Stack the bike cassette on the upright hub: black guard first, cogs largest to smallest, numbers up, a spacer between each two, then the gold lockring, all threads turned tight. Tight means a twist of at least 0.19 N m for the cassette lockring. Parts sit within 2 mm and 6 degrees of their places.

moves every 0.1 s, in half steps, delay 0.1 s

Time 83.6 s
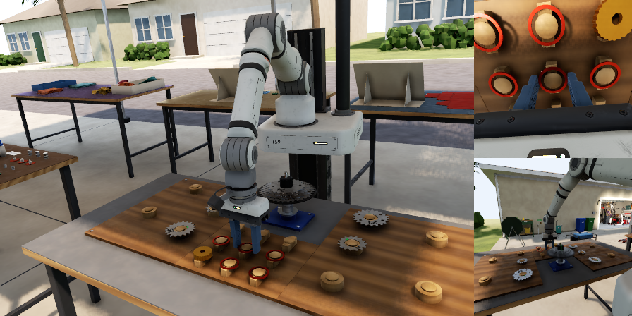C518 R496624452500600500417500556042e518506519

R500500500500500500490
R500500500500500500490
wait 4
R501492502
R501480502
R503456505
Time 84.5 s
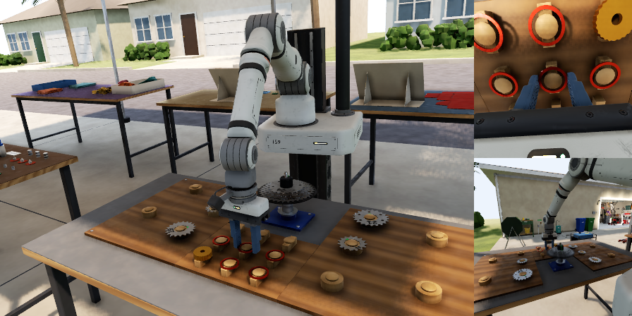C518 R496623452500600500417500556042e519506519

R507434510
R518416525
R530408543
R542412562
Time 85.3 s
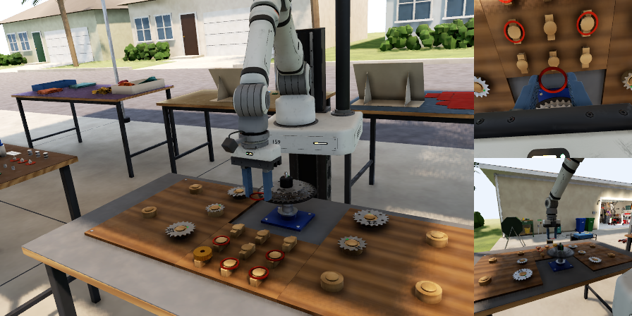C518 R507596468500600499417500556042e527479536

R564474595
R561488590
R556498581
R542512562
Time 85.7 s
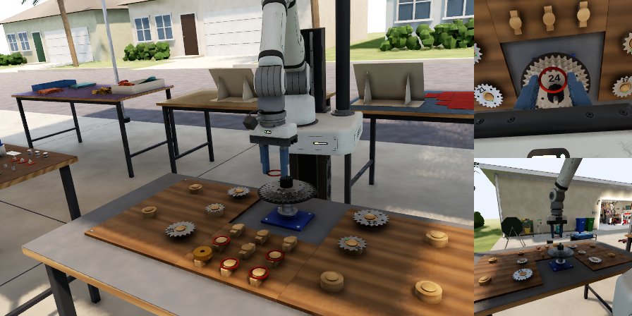C518 R519591487500600499417500556042e534466550

R526520541
R512518519
hold
hold
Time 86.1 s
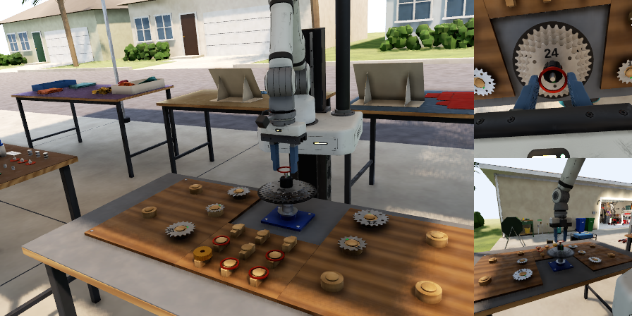C518 R525594496500600500417500556042e537464553

R500498500
hold
R500506500
R501516502
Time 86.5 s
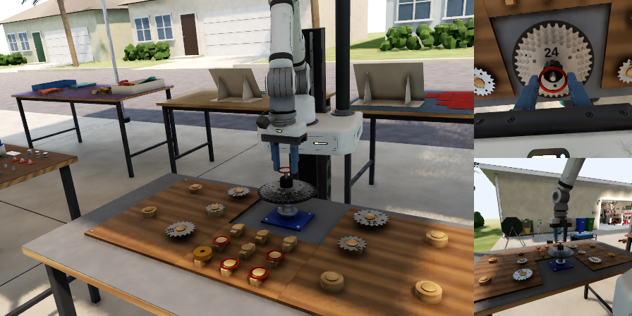C518 R525594496500600500417500556042e537464553

R501522502
R501522502
R500518500
R500516500
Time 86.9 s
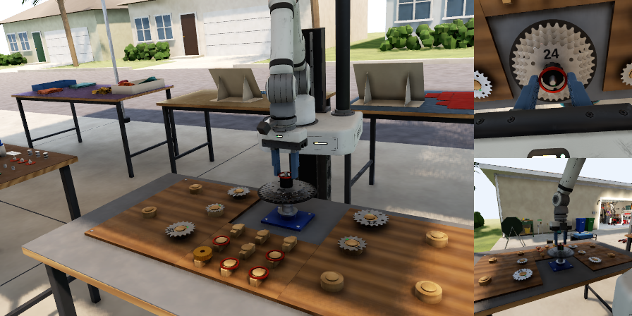C518 R525598496500600500417500556042e536465551

R500514500
R501518502
R500522500
R500524500
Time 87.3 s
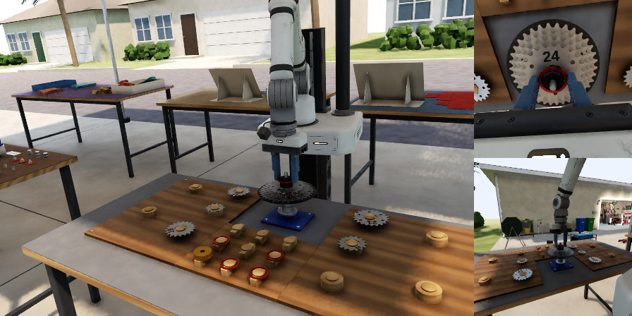C518 R525602496500600500417500556042e536467548

R500518500
R499510503
hold
hold
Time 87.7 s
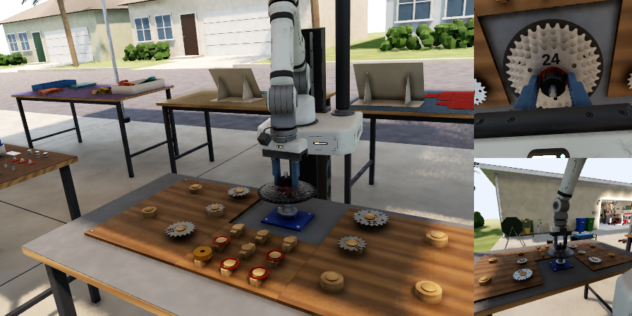C518 R525605496500600500417500556042e535469546

R500500500500500500510
R500500500500500500509
hold
hold
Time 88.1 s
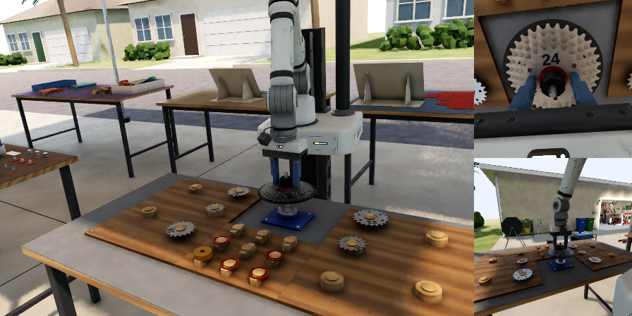C518 R525605496500600500417500556051e535469546

R500498500
R500488500
R500472500
R500456500
R504446500500498500540
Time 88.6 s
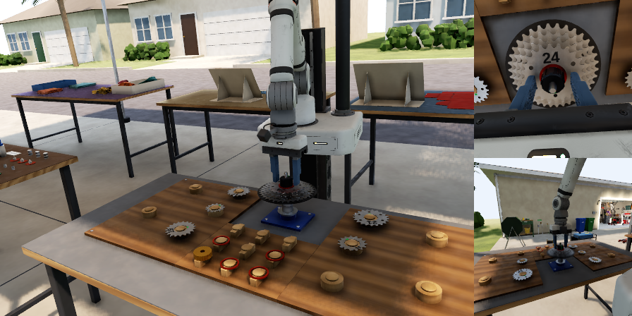C518 R525601496500600500417500556051e536468548

R528444490500496500540
R556448477500490500540
R584468467500484500540
R599492461500480500540
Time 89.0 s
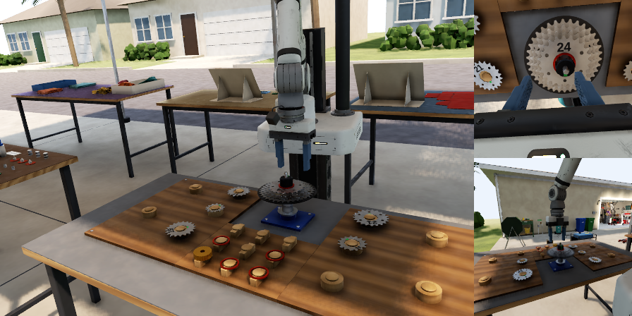C518 R532591493500600500415500552068e540463554

R605512458500478500500
R605526458502478499500
R601536460499478498500
R598546462499478498500
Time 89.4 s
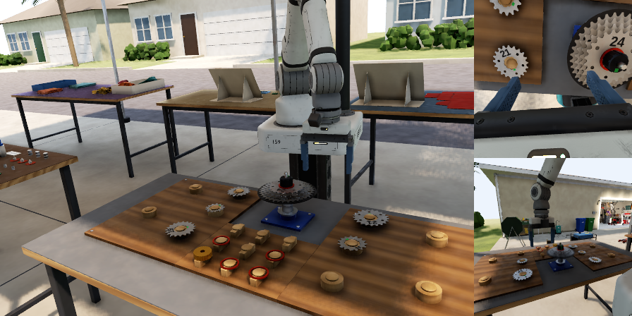C518 R553593485499600500408499539103e549466549

R592556465499476498500
R585568469500478500500
R568576475500480500500
R551578480499484498500
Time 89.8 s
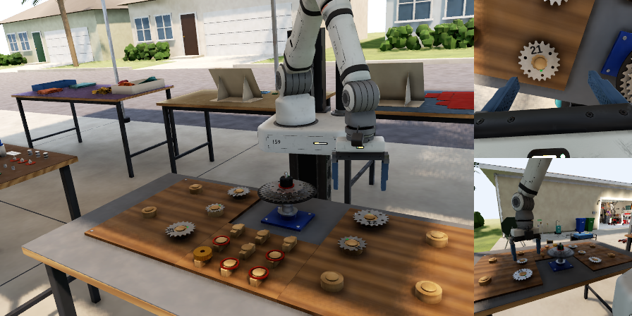C518 R571605478499600500403499525103e559475538

R528566490
R513552495
R504528500
hold
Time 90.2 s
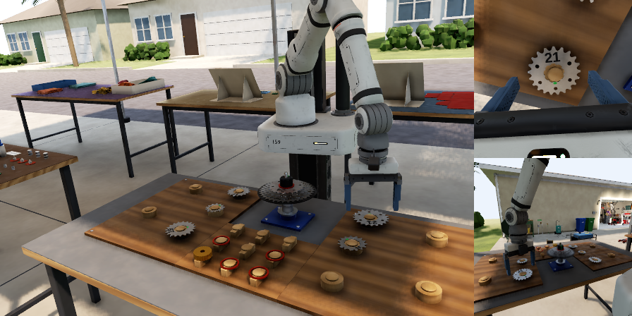C518 R576618476500600500402500519103e564484530

hold
hold
hold
R498512501500498500500
R495522503
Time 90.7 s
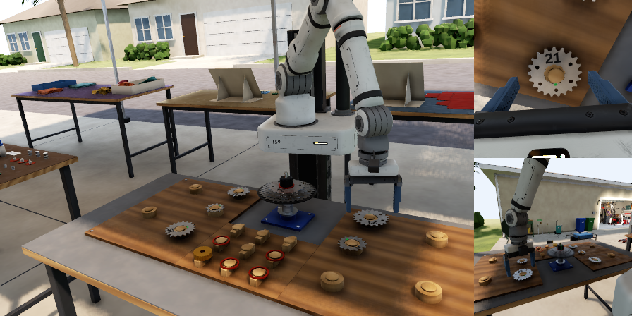C518 R576618476500600500402500519103e564485530

R495530503
R498526501
R500516500
hold
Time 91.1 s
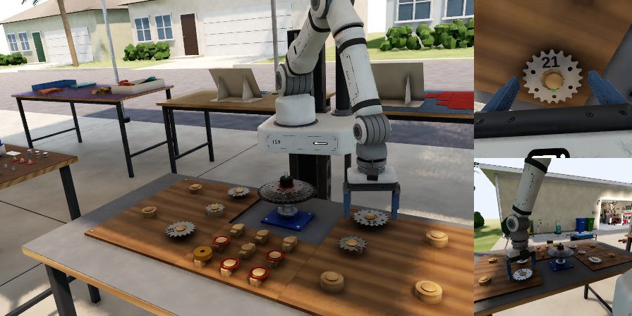C518 R576624477500600500402500518103e565488527

hold
R500498500500500500460
R500498500500500500460
R500500500500500500460
hold
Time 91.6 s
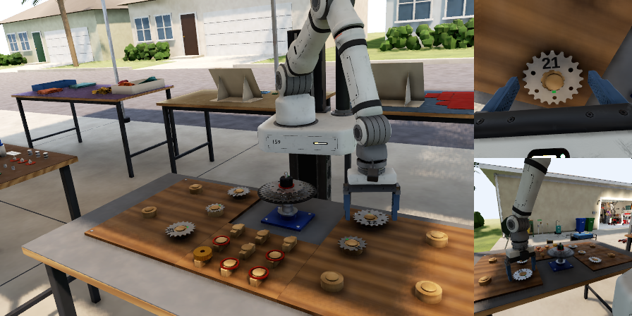C518 R576624476500600500402500518099e565489527

R501500502500500500460
R500498500500500500490
R500498500500500500490
R500500500500500500490
hold
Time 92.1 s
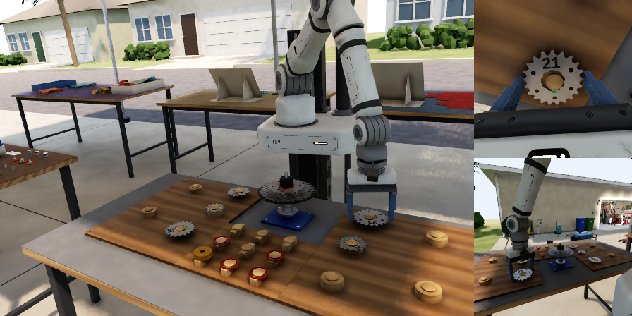C518 R576624477500600500402500518087e565489527

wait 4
R500492500
R498480501
R495456503500502500500
R487434505500508500500
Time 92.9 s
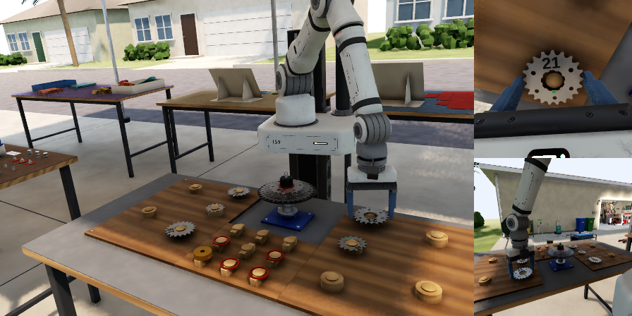C518 R576622477500600500402500518087e564488528

R470414511500514500500
R449406520500520500500
R428412527500522500500
R415426531501524502500
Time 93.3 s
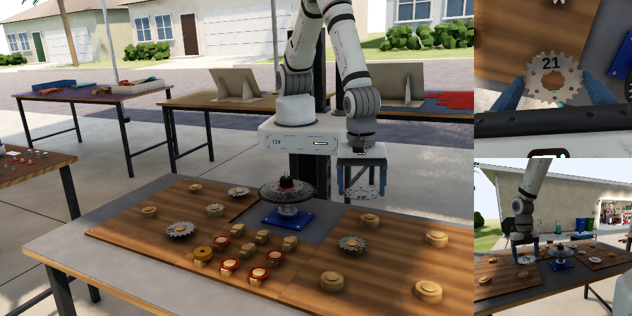C518 R569605479501600499404501529087e560477536

R404442537501524502500
R399452540501524502500
R394464542500524500500
R393474541500522500500
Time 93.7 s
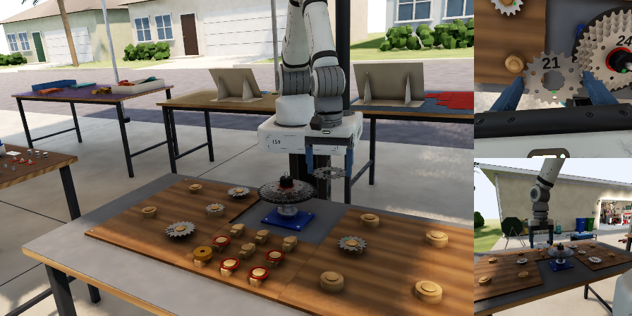C518 R549593487500600499410500544087e550467547

R396488539501520502500
R405500534501516502500
R428514527501510502500
R453520518
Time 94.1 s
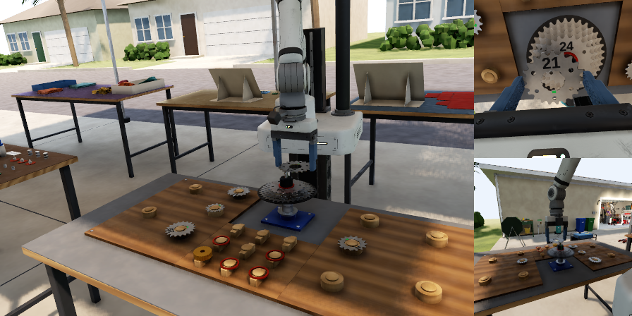C518 R529592494500600499417500555087e540463554

R478516509
R493506504500500500500
hold
hold
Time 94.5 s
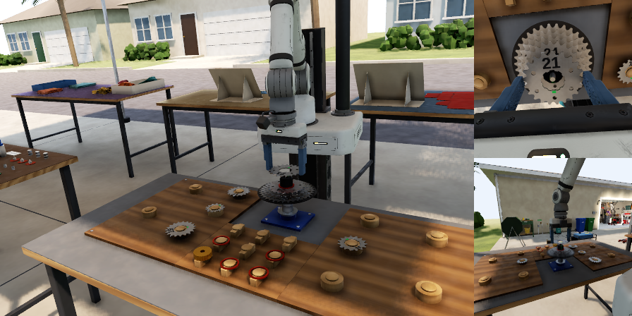C518 R525594496500600500417500556087e537464553

hold
R502516499
R500530500500498500500
R501532502
R500524500
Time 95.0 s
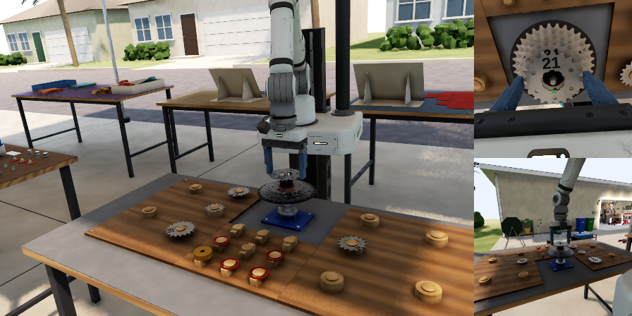C518 R525598496500600500417500556087e536465551

R501520502
R500522500
R500522500
R500518500
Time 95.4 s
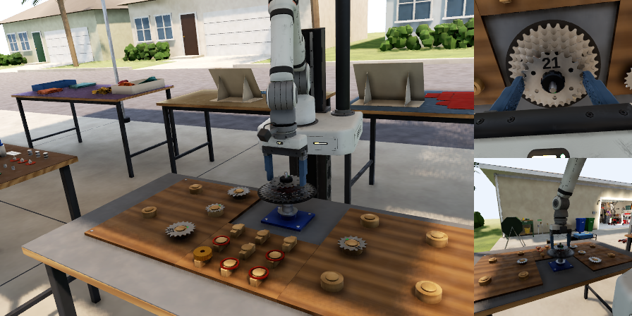C518 R525603496500600500417500555087e536468548

R501512502
hold
hold
R500500500500500500510
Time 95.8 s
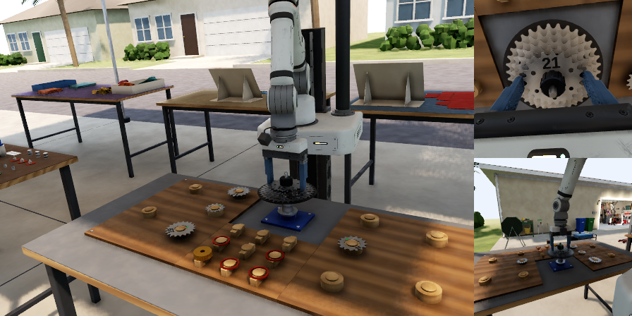C518 R525605496500600500417500555087e535469546

R500500500500500500509
hold
hold
R500498500
R500488500
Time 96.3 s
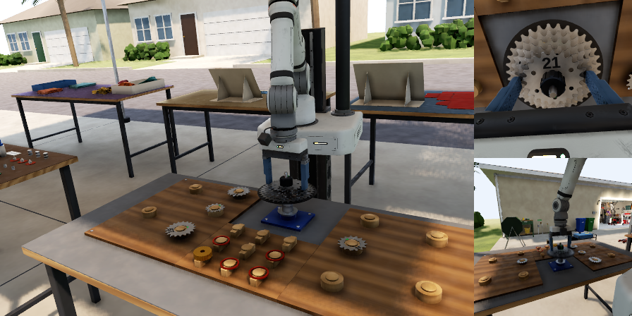C518 R525605496500600500417500555096e535469546

R500472500
R500456500
R494450497500500500461
R467466477
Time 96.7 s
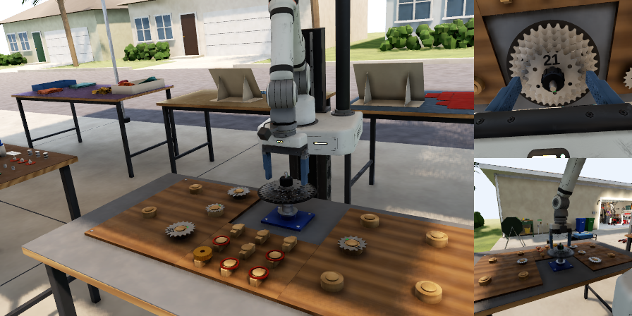C518 R525600496500600500417500555096e536467549

R436488452
R415514436
R406526432
R406536432
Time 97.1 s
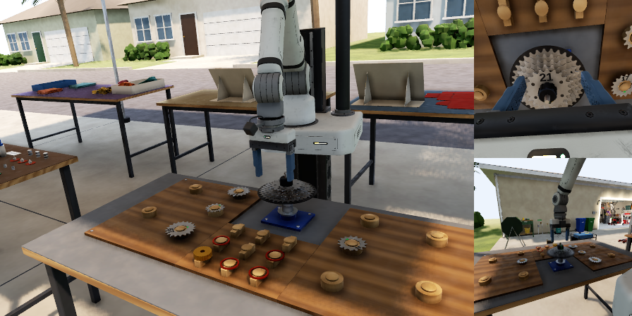C518 R515596488500600500417500555078e531469547

R406540432
R408548433
R411550434498502501500
R418554439
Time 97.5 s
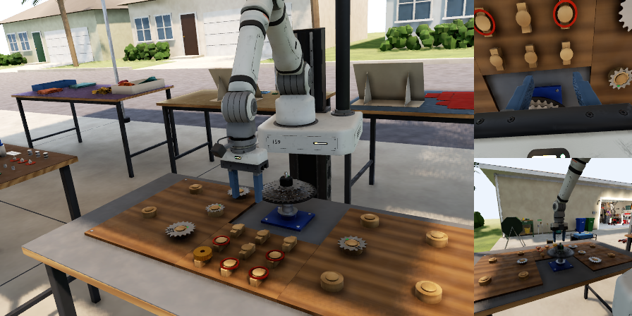C518 R496604475500600500417500555057e520482536

R429556447
R451552463
R470544477
R485526490
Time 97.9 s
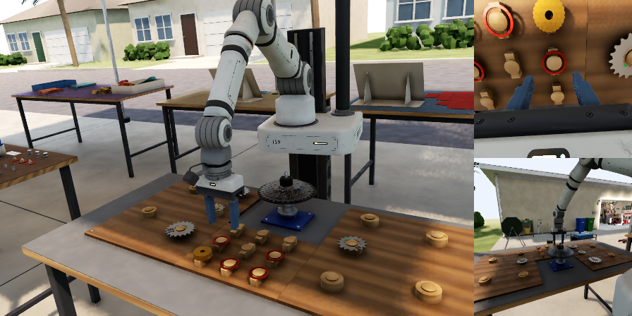C518 R482615464500600500417500556057e511497528

hold
hold
hold
hold
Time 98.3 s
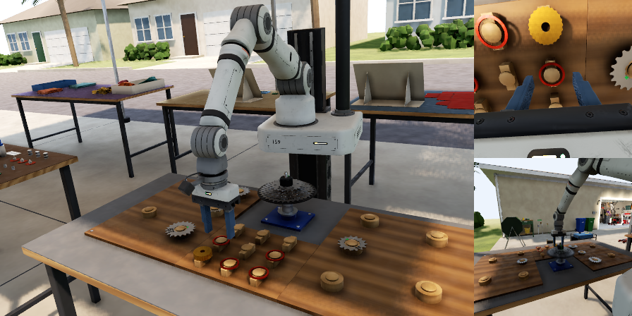C518 R480618462500600500417500556057e510500526

R503510501
R504520500
R504526500
R502522499
